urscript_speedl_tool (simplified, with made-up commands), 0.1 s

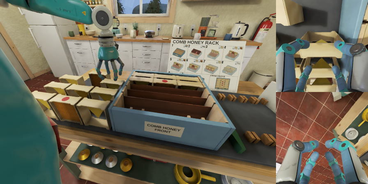R 468 147 -225, 3 100 0, 40 -1 92, 22, tips 0 -18 123, 18 0 123, 0 18 123, -18 0 123. L -122 206 441, 0 100 -1, 84 0 54, 68, tips 0 41 123, 41 0 123, 0 -41 123, -41 0 123. Base. Head 46 34. Camera 360, 0 56 83, 100 0 0

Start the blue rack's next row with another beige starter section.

right: speedl(in_tool([0.000, 0.000, 0.000, 0.00, 0.00, 0.00]), a=5)
right: rq_move(210)
right: set_thumb([0.000, 0.000, 0.000])
right: set_index([0.000, 0.000, 0.000])
right: set_middle([0.000, 0.000, 0.000])
right: set_ring([0.000, 0.000, 0.000])
left: speedl(in_tool([0.001, -0.002, 0.006, 0.00, 0.00, 0.00]), a=5)
left: rq_move(115)
left: set_thumb([0.000, 0.000, 0.000])
left: set_index([0.000, 0.000, 0.000])
left: set_middle([0.000, 0.000, 0.000])
left: set_ring([0.000, 0.000, 0.000])
set_base([0.000, 0.000, 0.00])
set_head([0.00, 0.00])
